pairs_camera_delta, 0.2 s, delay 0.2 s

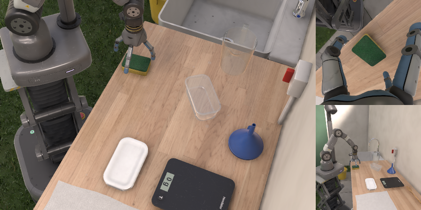R -82 -184 1505, -3 56 83, 96 24 -12, 121, tips 0 -68 123, 96 0 108, 0 67 123, -96 0 108. Camera 1224, 3 -56 -83

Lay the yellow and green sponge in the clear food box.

position x=+4 y=+27 z=+35 rotation rx=+0.1 ry=-0.2 rz=+0.8 grip=-27 thumb thumb_x=+0 thumb_y=+15 thumb_z=+0 index index_x=+1 index_y=+0 index_z=+0 middle middle_x=+0 middle_y=-13 middle_z=+0 ring ring_x=-1 ring_y=+0 ring_z=+0
